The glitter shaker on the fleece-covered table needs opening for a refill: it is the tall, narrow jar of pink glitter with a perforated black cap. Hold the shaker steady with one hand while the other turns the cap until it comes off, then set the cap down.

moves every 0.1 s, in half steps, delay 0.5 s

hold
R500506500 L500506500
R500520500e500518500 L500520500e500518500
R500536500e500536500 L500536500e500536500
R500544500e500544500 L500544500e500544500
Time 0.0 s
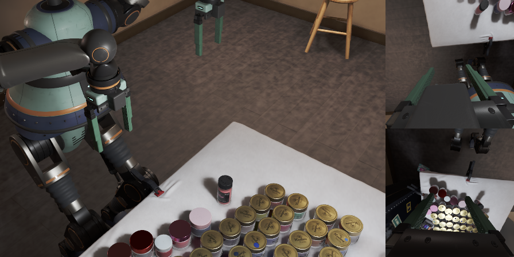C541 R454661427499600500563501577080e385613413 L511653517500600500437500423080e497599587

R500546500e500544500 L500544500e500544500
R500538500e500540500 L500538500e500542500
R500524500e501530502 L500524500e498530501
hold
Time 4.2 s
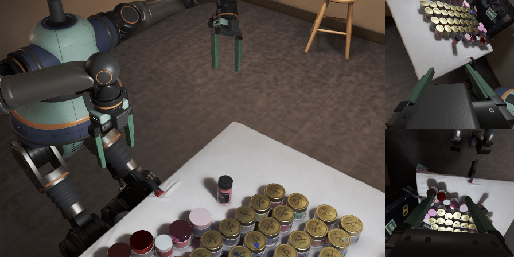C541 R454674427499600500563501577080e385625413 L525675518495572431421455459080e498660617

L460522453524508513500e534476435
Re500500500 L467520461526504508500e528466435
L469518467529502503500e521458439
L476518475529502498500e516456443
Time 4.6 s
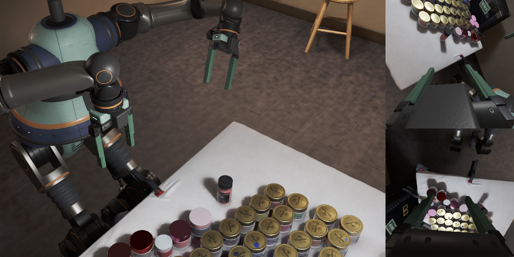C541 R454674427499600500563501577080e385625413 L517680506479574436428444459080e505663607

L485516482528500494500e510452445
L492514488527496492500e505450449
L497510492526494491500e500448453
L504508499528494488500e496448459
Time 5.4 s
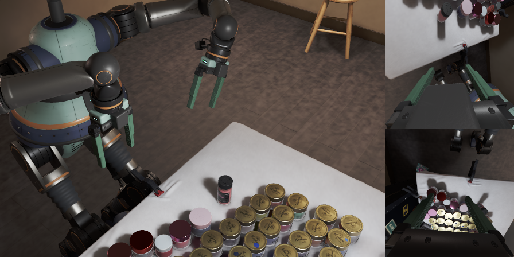C541 R454674427499600500563501577080e385625413 L506688492474592472429462440080e515644578

L519496510514490486500e487462481
L518494508512490487500e486468486
L516494509511492490500e488474485
L513494508509494490500e490478489
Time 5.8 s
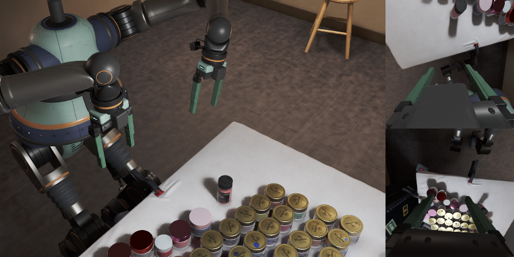C541 R454674427499600500563501577080e385625413 L508688492485598485430479432080e513636573

L511494507506494492500e491482493
L508496504504496494500e494488494
L505498502
hold
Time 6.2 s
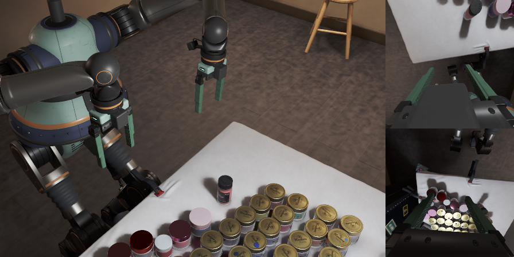C541 R454674427499600500563501577080e385625413 L512687494495600495434493425080e510628568

L500500500
hold
hold
R506506504504506499500 L500502494500510500500
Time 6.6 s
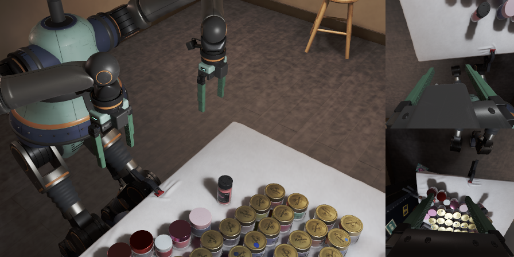C541 R454674427499600500563501577080e385625413 L514686495500600500437500422080e508624566

R513514508509514497500 L502504487500524500500
R524524515519528493500 L502508476500542500500
R535532520526538491500 L503510467500558500496
R542536521528544490500 L506512462500568500500e503512461
R544538522530546489500 L507514459500574500500e500512460
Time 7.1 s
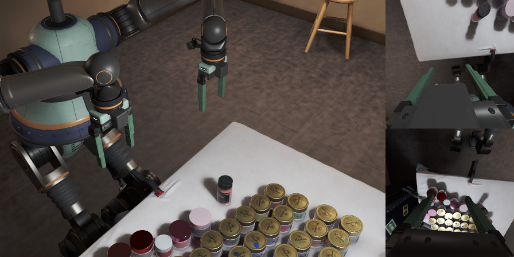C541 R454674427499600500564500577080e385625413 L514686495500600500436500423080e508624566

R542540523532546489500 L505514460500574500500e500516460
R542538521532544489497 L505514460500574500500e500518460
R543536521530544489500 L506512462500572500500e499516460
R545538520530546489500 L506514462500572500496
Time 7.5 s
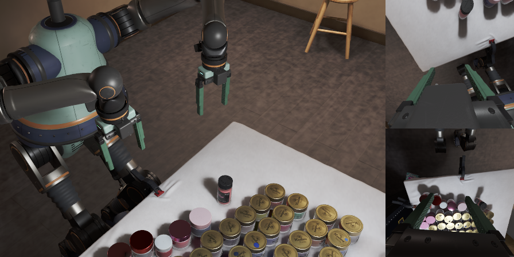C541 R461680432508598517581484556080e386630411 L514688489500600500410500456076e509627560

R545538518530546489500 L505514460500574500500
R545538518532546489500 L505516460500576500500
R544536516530546489500 L505516460500574500500
R544536516530546489500 L505516460500574500500e490516459
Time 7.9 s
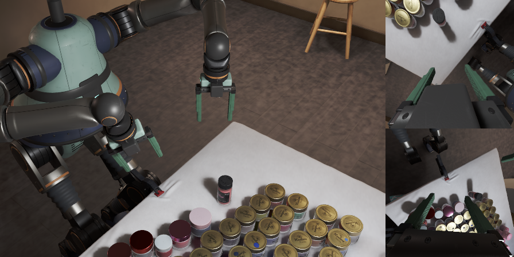C541 R469688436522592532592469524077e385636409 L516691481500600500400500503076e509630553

R546536515530546489500 L506516462500574500500e488514460
R545536514532546489500 L506516462500574500496e486516460
R545538512531546487500e506512500 L506516462500572500500
R541536509528544488497e516504503 L504516463500570500500
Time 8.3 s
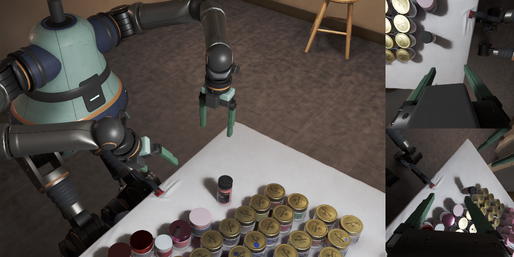C541 R480697441544580541590461479077e383645406 L517695471500600500420500560072e508636542

R538528510524538491500e524488506 L503514467498562501500
R531526510523532492500 L503512473498552501500
R529522509521528493500 L505512477500546500500
R529524511523530492500e583418549 L503514473500552500500
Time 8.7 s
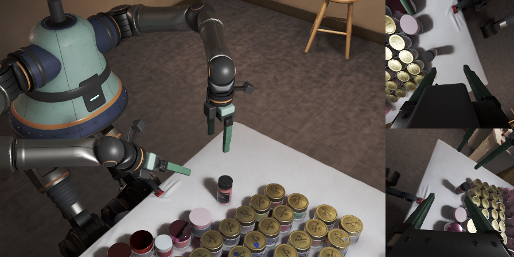C541 R490706444564566539573464442077e383650406 L518698463500600501463499593068e505639533

R536530504526538491500e594440556 L506518468500562500497
R540534492526546489500e573496538 L506520468500568500500
R538540493528546490500e556540520 L502522465500570500500
R533538497526542491500e539554509 L504522469500564500500
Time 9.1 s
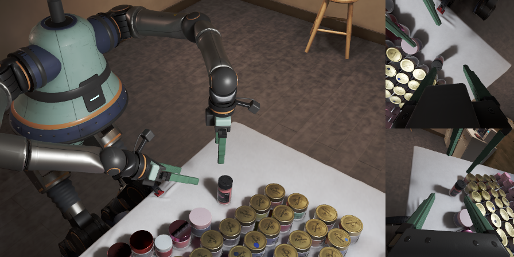C541 R497711445576557532555471422074e388647407 L518701458500600500500500600068e503642527

R525530499521534493497e522556501 L505518477499552498497
R516524498515524495497e513546500 L501514485499538498500
R510516499509516497500e503534497 L501510491500526500500
R506508498506508498500 L502506495500514500500
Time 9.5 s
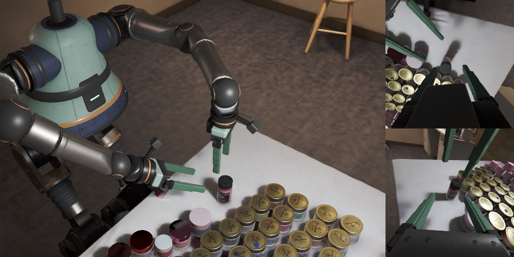C541 R504718446587546519528485405074e405638416 L519705451499600500545500589065e497647519

hold
R500500500500500500500 L500500500
hold
hold
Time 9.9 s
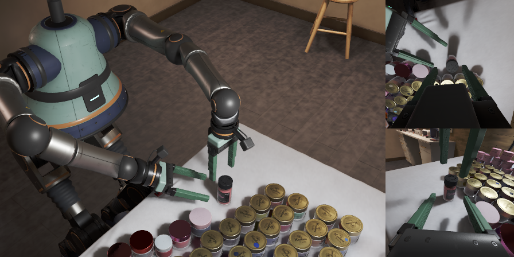C541 R509724446592540505506499400071e411649417 L520709447500600500573500569062e490651511

R503500501
R511502502 L507500502
R521506505500500500497e508516504 L512502504
R534510507e513528508 L512512504
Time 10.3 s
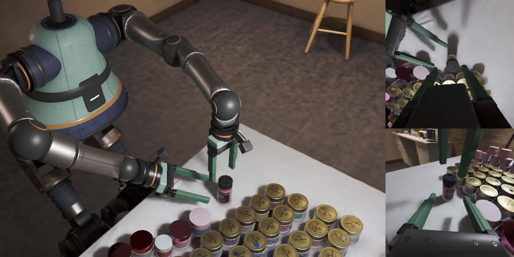C541 R510725446592539503503500400071e411652417 L520709446500600500576500565062e489652510

R543514506500500500495e519538510 L510524503500500500497
R547518507e518542515 L504530501
R546516505500500500495e521540518 L503530501500500500493
R539516503e519534517 L500530500
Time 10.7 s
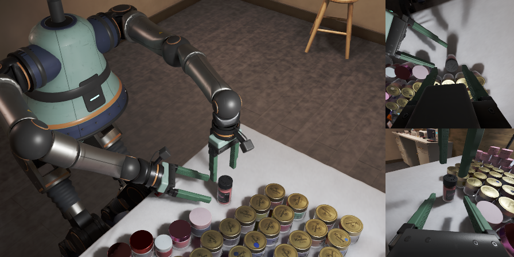C541 R511725446592539503504500400070e412652417 L521709447500600500575500566062e488652510

R534512501500500500494e519520519 L502522499500500500497
R522510503e514512514 L499516498
R513504502 L500508500
R504504501
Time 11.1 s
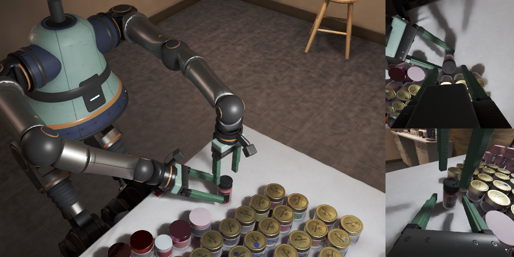C541 R522729448592539503504500400058e416661420 L522715447500600500576500566055e488655509

hold
hold
R499500498500500500460 L500500500500500500460
R500500500500500500460 L500500500500500500460
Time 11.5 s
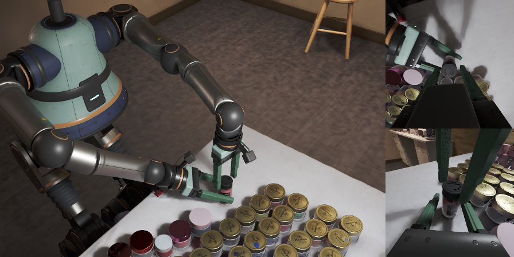C541 R527731448592539504504500400052e419665423 L523719447500600500576500566052e487657509

R500500500500500500460 L499500498500500500460
R500500500500500500490 L500500500500500500460
R500500500500500500490 L500500500498500501490
R500500500500502500490 L500500500498500501490
